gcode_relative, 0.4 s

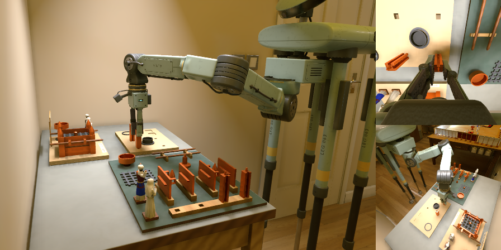R 719 -184 85, -1 1 -100, 2 100 1, 17. Base. Camera 1008 834 383, -42 -87 -25, -90 43 3

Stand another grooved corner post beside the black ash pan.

G91 G1 X0.1 Y0.0 Z-4.2 A0.0 B0.0 C0.0 S8.2
